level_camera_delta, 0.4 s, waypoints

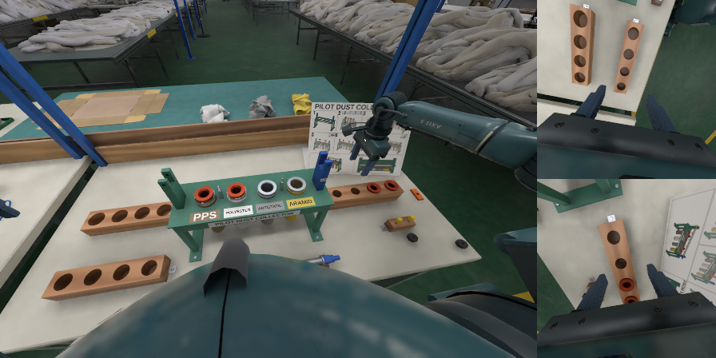R 314 430 451, 0 100 0, -16 0 99, 70. L -472 285 132, 0 100 1, 16 1 -99, 70. Base. Head -10 48. Camera 616, 0 75 67, 100 0 0

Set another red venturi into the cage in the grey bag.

R602574494501501500500 L500500500500500500500
